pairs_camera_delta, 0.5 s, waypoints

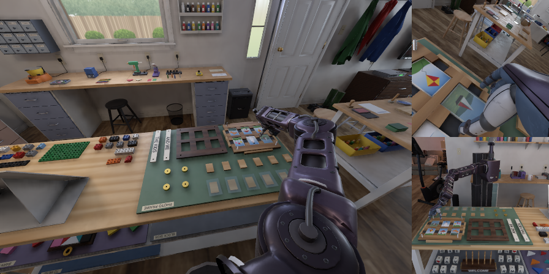R 348 -16 778, -4 61 79, 97 -15 17, 44, tips 14 1 105, 13 78 106, 5 36 59, -9 35 52, -18 33 47. Base. Camera 567, 0 -76 -66

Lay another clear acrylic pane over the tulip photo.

position x=-65 y=+38 z=-52 rotation rx=-6.8 ry=-25.5 rz=-27.5 grip=+1 thumb thumb_x=+0 thumb_y=+0 thumb_z=+0 index index_x=+0 index_y=+0 index_z=+0 middle middle_x=+0 middle_y=+0 middle_z=+3 ring ring_x=+0 ring_y=+0 ring_z=+2 little little_x=+0 little_y=-1 little_z=+2 | base forward=+0 left=+0 turn_left=+0.0
